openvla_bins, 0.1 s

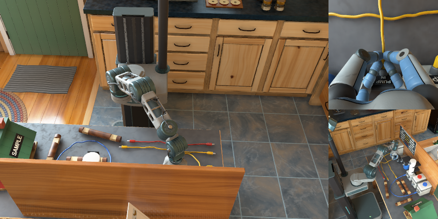R 46 314 1547, -2 64 77, 66 59 -47, 7, tips 0 -11 159, 11 0 158, 0 15 156, -16 0 156. Base. Camera 1401, 1 -68 -73

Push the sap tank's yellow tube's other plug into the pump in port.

128 129 129 128 128 128 0 128 128 128 128 128 128 128 128 128 128 128 128 128 128 128
